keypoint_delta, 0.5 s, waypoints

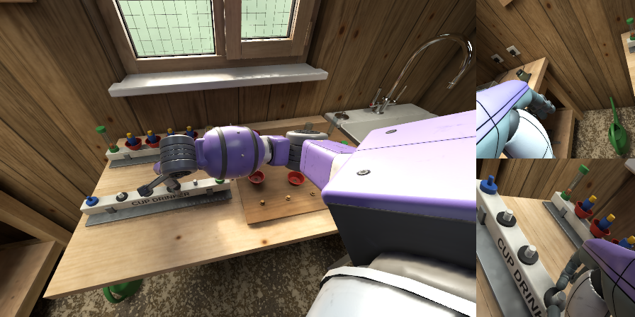R -199 424 308, 0 100 0, -69 0 72, 13, tips 17 27 107, 18 65 108, 6 45 63, -10 43 55. L -477 134 -107, 0 100 0, 69 0 -72, 96, tips 15 12 123, 21 -106 124, 4 -106 125, -13 -107 122. Base. Head -44 44. Camera 474, 0 70 72, 100 0 0

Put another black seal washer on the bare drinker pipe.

R513477503507500493492500508t498491500i498509500m500498505r500499505 L500500500500501500500500500 B500500501
